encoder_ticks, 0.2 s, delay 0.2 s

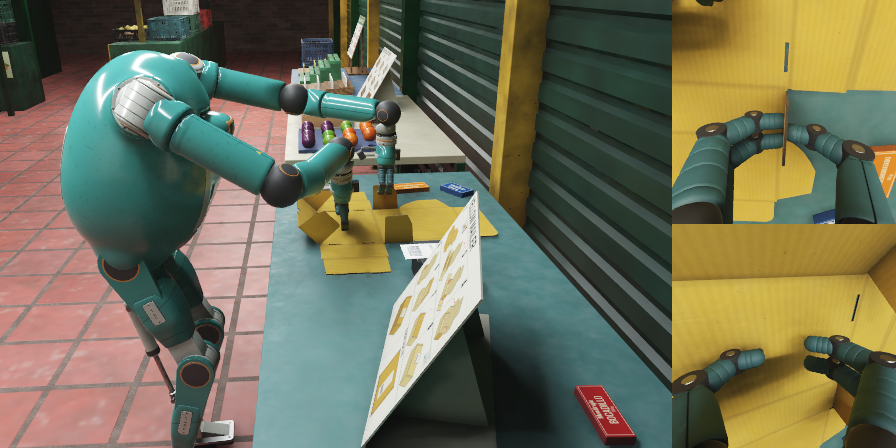R joints 68 30 -59 89 66 -74 -25, 477 25 793, 6 33 -94, -1 94 33, 38, tips 0 -28 128, 12 28 131, -12 28 131. L joints 83 28 -57 50 72 -90 -55, 603 125 834, -4 -1 -100, 1 100 -1, 0, tips 0 9 129, 12 -6 130, -12 -6 130. Torso joints 464. Base. Camera 348 -1523 1410, 6 92 -37, 100 -7 -1
2823,2384,1382,3055,2797,1204,1767,38,0,-28,128,12,28,131,-12,28,131,2993,2363,1401,2612,2862,1023,1422,0,0,9,129,12,-6,130,-12,-6,130,464,0,0,2048

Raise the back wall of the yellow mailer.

2809,2386,1384,3050,2800,1224,1753,41,0,-30,131,12,28,131,-12,27,131,2904,2515,1367,3016,2711,1127,1669,0,0,-7,117,12,7,122,-12,7,122,463,0,0,2048
